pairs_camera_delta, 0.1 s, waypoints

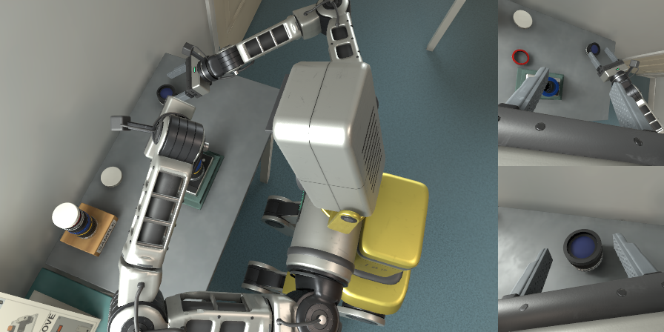R -224 -228 1126, -84 27 48, -7 -92 38, 81. L -172 -83 765, -34 -21 92, 41 -91 -5, 81. Base. Camera 1737, -1 -38 -92

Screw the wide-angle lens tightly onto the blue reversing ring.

R: position x=-15 y=+9 z=+20 rotation rx=-0.1 ry=+0.2 rz=+0.0 | L: position x=+0 y=+0 z=+0 grip=+1 | base forward=-1 left=+0 turn_left=+0.0
